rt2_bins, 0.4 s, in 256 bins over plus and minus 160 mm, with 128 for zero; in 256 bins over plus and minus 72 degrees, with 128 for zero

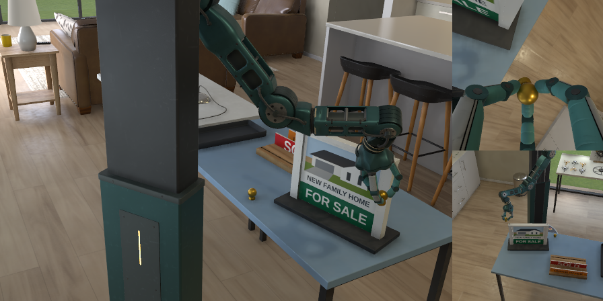R 269 -473 235, 14 -29 -95, -50 -85 19, 25, tips 0 -20 151, 18 10 151, -18 10 151. Base. Camera -979 -642 890, 81 42 -41, 47 -88 3

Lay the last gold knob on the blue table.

0 124 180 74 122 129 154 238 128 122 132 134 132 133 122 132 133 128 128 128
